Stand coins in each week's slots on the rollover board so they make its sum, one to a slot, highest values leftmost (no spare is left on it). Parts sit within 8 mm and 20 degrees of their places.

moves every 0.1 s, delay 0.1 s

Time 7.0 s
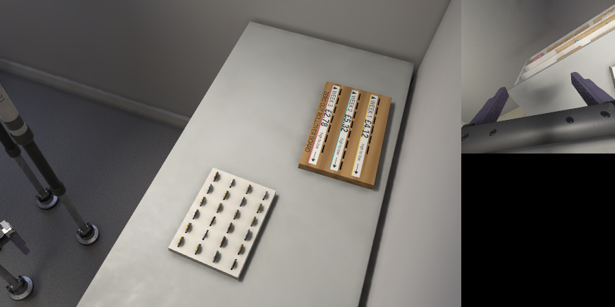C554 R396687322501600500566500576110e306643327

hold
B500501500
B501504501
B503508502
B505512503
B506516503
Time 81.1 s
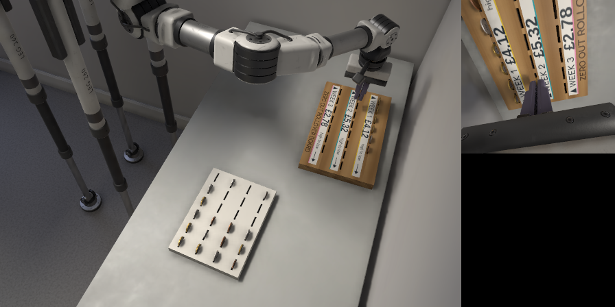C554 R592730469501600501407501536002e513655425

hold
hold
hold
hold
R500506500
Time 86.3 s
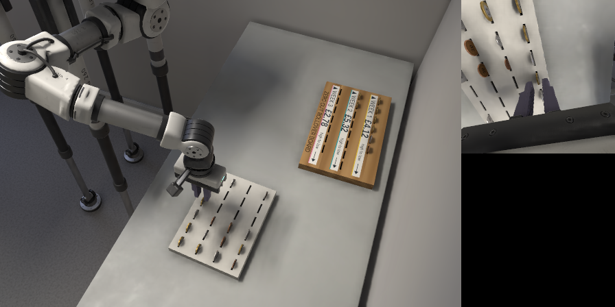C554 R482734390501600501409500541016e398647408

R501513500
R501510500
R500506500
hold
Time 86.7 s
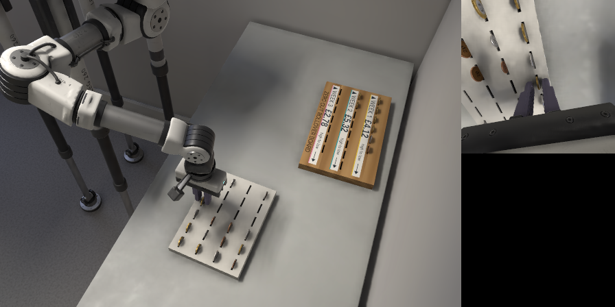C554 R482739390501600501409500541016e399649407

hold
hold
R500500500500500500484
hold
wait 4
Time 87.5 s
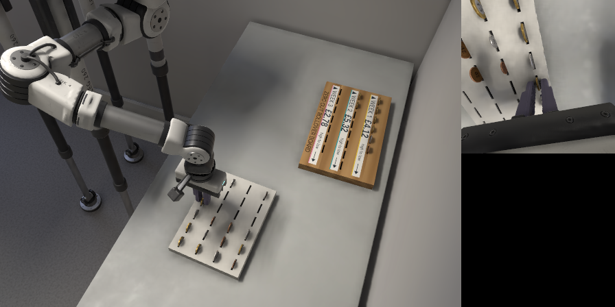C554 R482739389501600501409500541005e399650407

R500496500
R500489500
R504481502
R511475507
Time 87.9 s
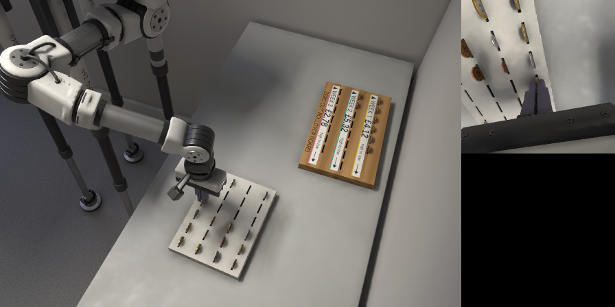C554 R482738390501600501409500541002e399649407

R523473516
R536475524500499500500
R546480530e538493484
R551484534500499500500
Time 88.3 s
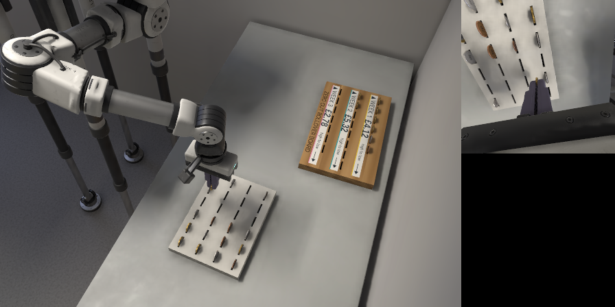C554 R489728394501600501409500541002e405643406

R553489536
R554491536500499500500
R554494535
R554496535500499499500
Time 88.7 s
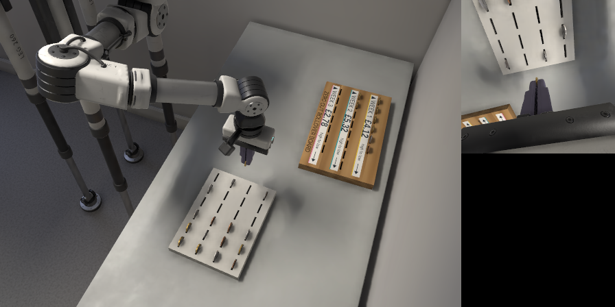C554 R512722409500600501408500540002e425640399

R554498536
R554499536500499499500
R553500536
R553501536500499500500e560509507
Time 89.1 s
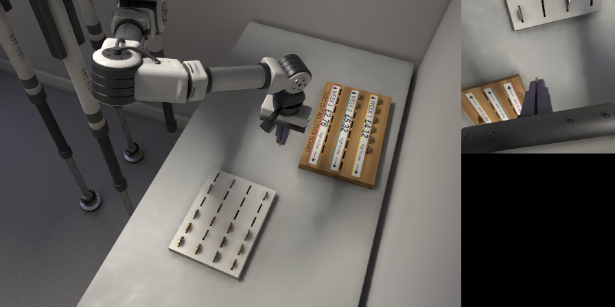C554 R534721424500600501408500539002e450640397

R554503536
R554505536500499499500
R553506536500499499500
R552507536
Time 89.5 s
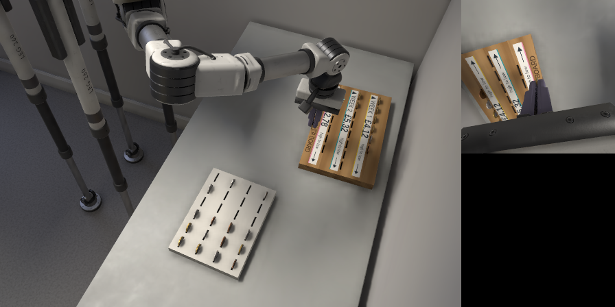C554 R557722439500600501407500538002e476644402

R552509535500499499500
R550511533500499499500
R544512528
R536513523500499500500
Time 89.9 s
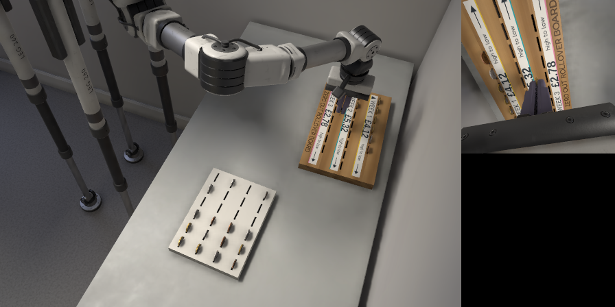C554 R578725453500600501407500536002e498649413

R525513516
R516512510500499499500
R509508505
hold
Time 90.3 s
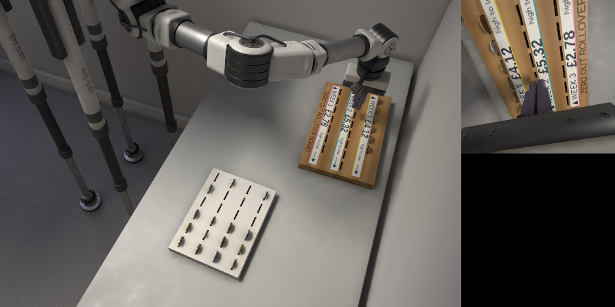C554 R589730461501600501406500535002e509654421

hold
hold
hold
R500506500
R499512500
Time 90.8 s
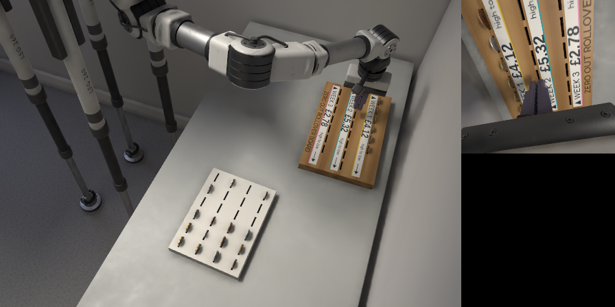C554 R590731461501600501406501535002e510655422

R499515500
R500513499
R500510500
R500508500
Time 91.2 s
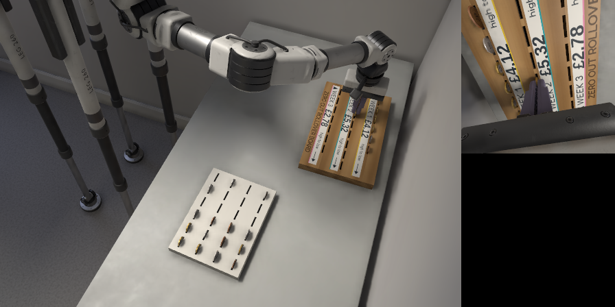C554 R590736461501600501406501535002e510657422

hold
hold
hold
R500500500500500500514
hold
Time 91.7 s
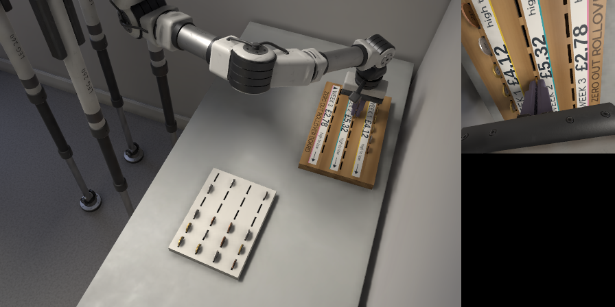C554 R590738461501600501406501535002e510658422

hold
hold
R500499500
R500493500
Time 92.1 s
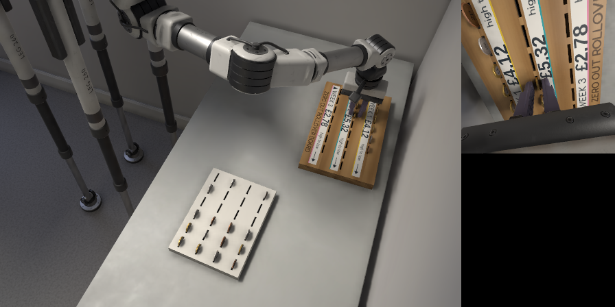C554 R590738461501600501406501535016e510658422

R499486499
R495477493
R488473485
R478473473500501500500
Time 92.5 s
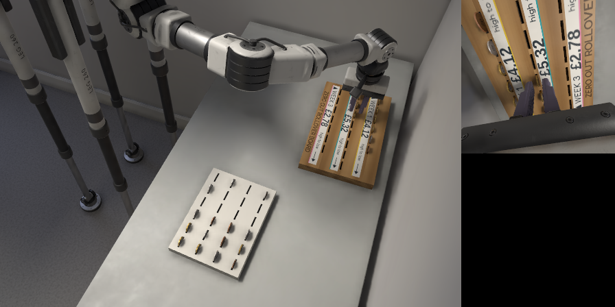C554 R589732459501600501406501535016e509655421

R469477461
R463483453
R459488449e451491469
R458492448500501501500e450494472
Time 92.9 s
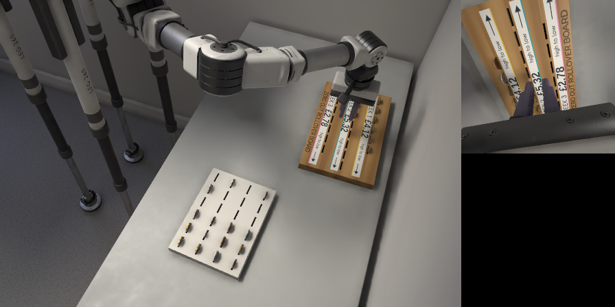C554 R578724446501600501407501536016e495648411

R457495447
R458497447500501500500
R457499447500501500500
R457500447
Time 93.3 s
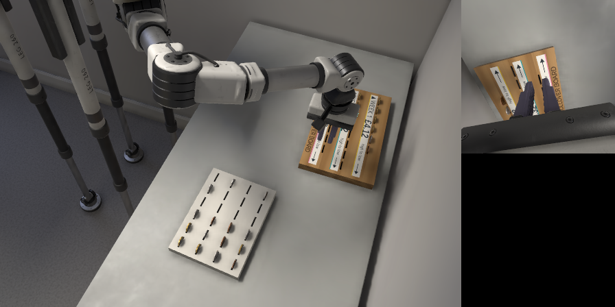C554 R560721424501600501407501537016e474646400

R457502447500501501500
R458503448
R457505448500501501500
R457506447
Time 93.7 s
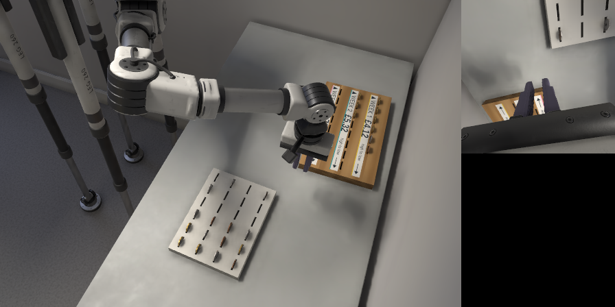C554 R543722403501600501408501538016e454645396

R457508447500501500500e460509498
R458509448500501500500e464511499
R458511449
R461512452500501501500
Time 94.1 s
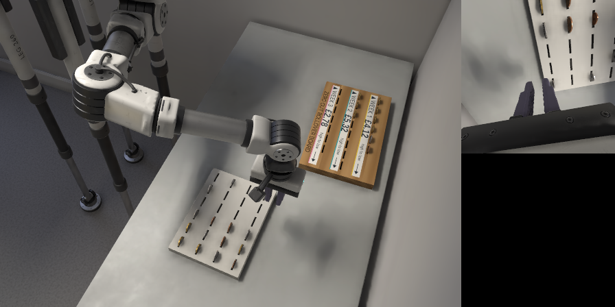C554 R523725379501600501408500539016e437648395

R464514456
R470515463500501500500
R476515471
R484513481499501500500
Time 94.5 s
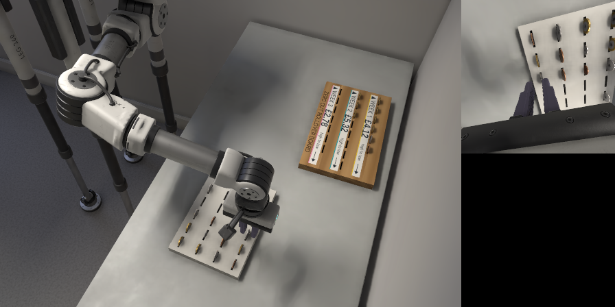C554 R509731361501600501409500541016e428653396

R491510488
hold
R499502498
hold
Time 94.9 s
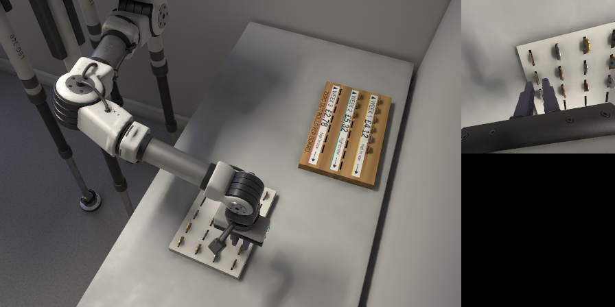C554 R506734357501600500409500541016e426655396

hold
R501505500
R501510499
R501513499
R501511499
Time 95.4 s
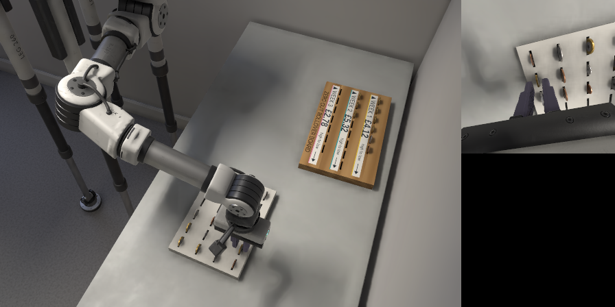C554 R506737357501600500409500541016e427656395

R500506500
hold
hold
hold
R501500500500500500484
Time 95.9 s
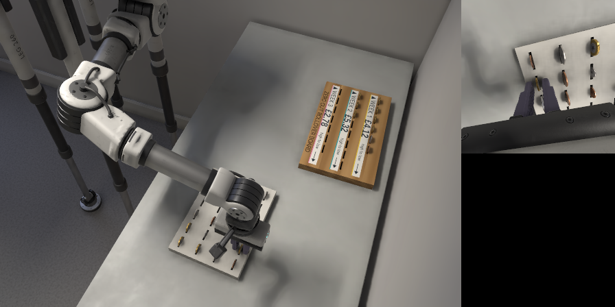C554 R506739357501600500409500541016e427658395

hold
hold
hold
hold
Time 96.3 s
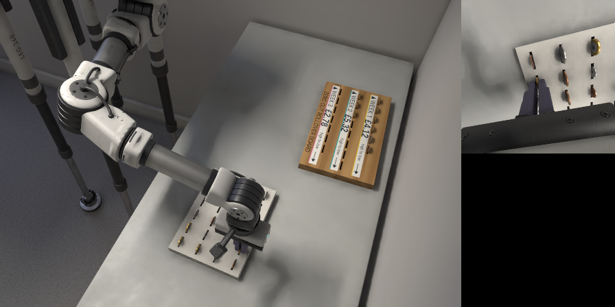C554 R506739357501600500409500541002e427658395

R500500500
R500496500
R500490500
R503482504
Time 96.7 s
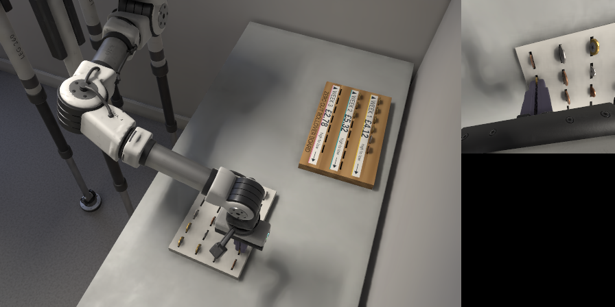C554 R506739357501600500409500541002e427657395

R509475511
R518472521
R528474532
R535479541500499500500
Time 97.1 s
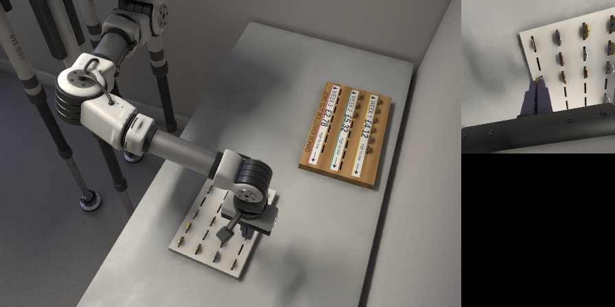C554 R511728363501600500409501541002e428652396

R538485545
R539489546501499500500
R540492546501499500500e529496499
R540494547500499500500e532499499
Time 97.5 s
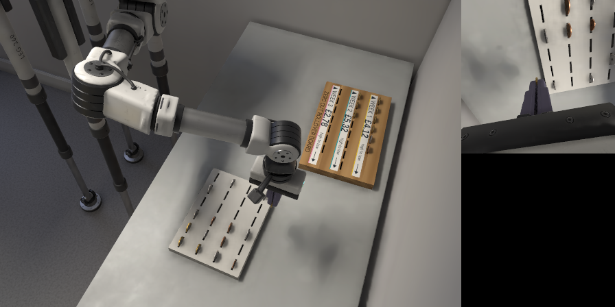C554 R525723379501600500408500540002e437647396

R540496547500499500500e535497501
R540498547500499500500e538496503
R540499546e540500504
R540500547500499499500e541501506
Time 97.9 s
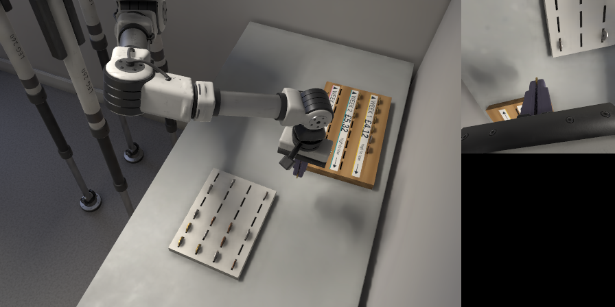C554 R543721400500600501408500539002e452645396

R539501547e543502508
R539503547500499500500
R540504546500499500500
R540506546
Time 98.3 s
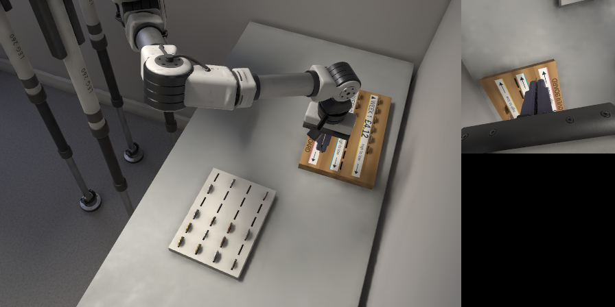C554 R559722420500600501407500538002e470646399

R539506547500499499500
R538508546
R538511545500499499500
R534512540500499500500
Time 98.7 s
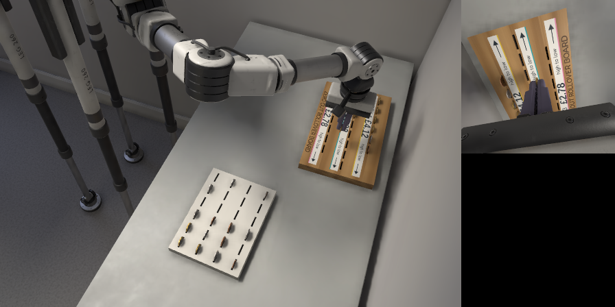C554 R575725438501600501407500537002e489648407

R528513533500499500500
R520513523
R513511515500499499500
R507507508
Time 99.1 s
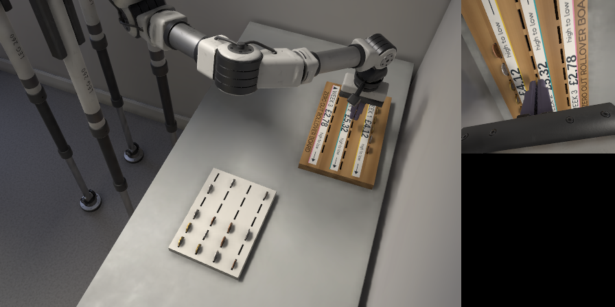C554 R586730451501600500407500536002e503653416

R502504503
R500501500
hold
hold
hold
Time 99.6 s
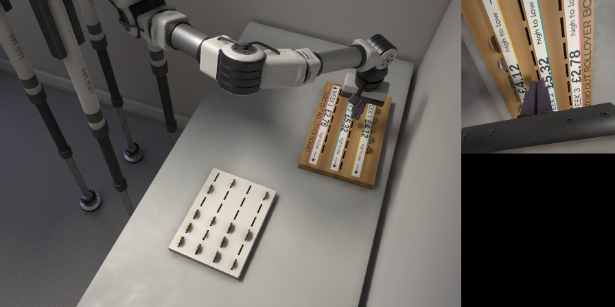C554 R587731452501600501406501535002e505654417

R500506500
R500512500
R500515500
R500513500
R499510500
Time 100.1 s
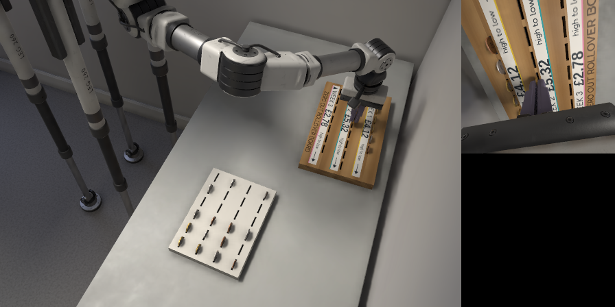C554 R587735452501600501406501535002e505656417

R500508500
R500505500
hold
hold
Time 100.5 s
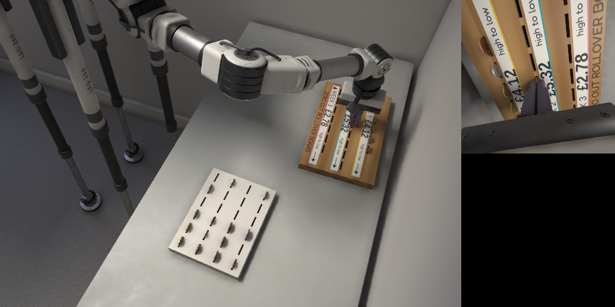C554 R587738452501600501406501535002e505658417

R500500500500500500514
hold
hold
hold
hold
